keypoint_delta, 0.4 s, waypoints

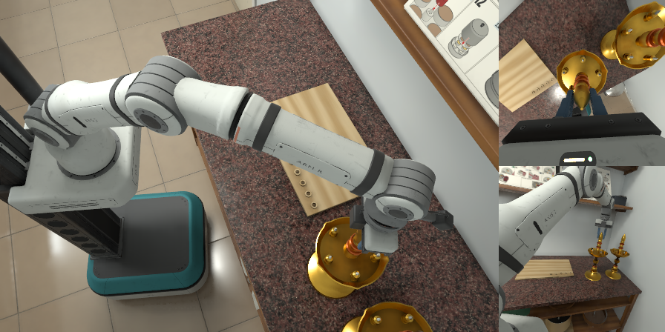R 206 720 211, 0 100 0, -12 0 -99, 30. Base. Camera 1060, -2 89 45, 100 2 0

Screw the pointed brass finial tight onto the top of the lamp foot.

R500500501483500508516500490 B500500500
